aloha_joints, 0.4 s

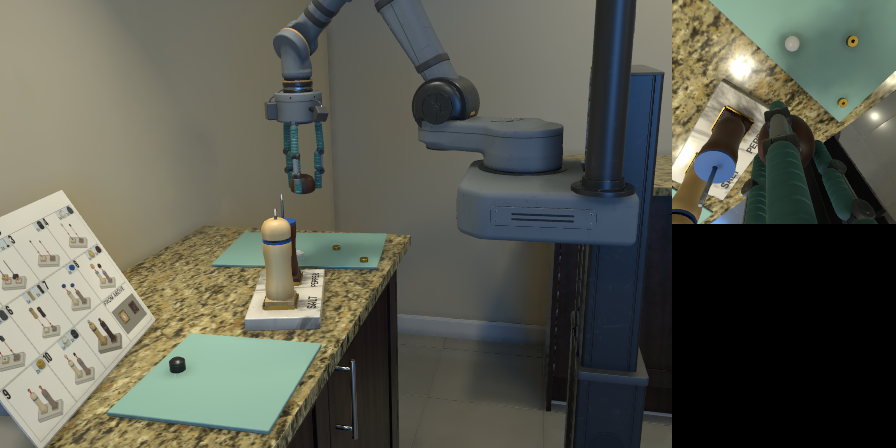R joints 23 -12 20 113 -15 54 -29, 525 -128 212, 0 0 -100, 5 -100 0, 53. Torso joints 918. Base. Camera 35 1196 512, 29 -92 -27, -96 -29 -4
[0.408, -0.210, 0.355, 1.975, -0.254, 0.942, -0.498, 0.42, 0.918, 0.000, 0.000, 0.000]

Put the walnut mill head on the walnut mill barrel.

[0.260, -0.255, 0.246, 1.918, -0.311, 1.148, -0.373, 0.34, 0.918, 0.000, 0.000, 0.000]
